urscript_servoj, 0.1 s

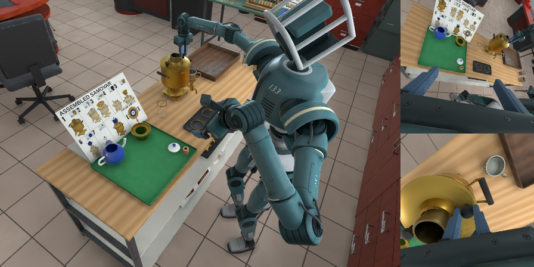R joints 53 79 -48 50 -99 91 26, 359 -704 267, -1 1 -100, -85 -53 0, 24. L joints 69 64 -28 124 -66 82 24, 373 171 533, 28 -69 -66, -69 -62 36, 110. Torso joints 492. Base. Camera 514 726 1056, -15 -68 -72, -99 14 7
servoj([0.9314, 1.3832, -0.8332, 0.8686, -1.7212, 1.5913, 0.4534]) # right
rq_move(200) # right
servoj([1.2012, 1.1170, -0.4845, 2.1589, -1.1605, 1.4355, 0.4152]) # left
rq_move(0) # left
set_torso([0.492])
set_base([0.000, 0.000, 0.0000])

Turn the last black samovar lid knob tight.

servoj([0.9225, 1.3828, -0.8208, 0.8684, -1.7278, 1.5931, 0.9312]) # right
rq_move(226) # right
set_base([0.000, 0.000, 0.0001])
